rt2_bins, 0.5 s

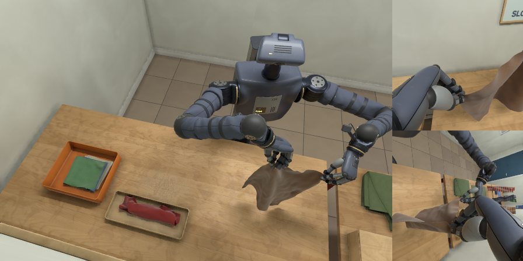R 497 -96 440, 40 6 -92, -39 92 -11, 0, tips 14 40 125, 21 49 125, 4 49 127, -13 47 121, -28 49 109. L 517 129 313, 7 -60 -80, -98 13 -18, 0, tips 14 -39 125, 22 -51 126, 4 -48 126, -13 -47 122, -27 -49 109. Base. Camera 842 -374 1219, -53 2 -85, 6 100 -1

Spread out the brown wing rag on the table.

0 122 109 114 112 121 153 254 128 128 128 128 128 128 128 128 128 128 128 128 128 128 128 121 129 143 150 110 143 254 128 128 128 128 128 128 128 128 128 128 128 128 128 128 128 128 128 128
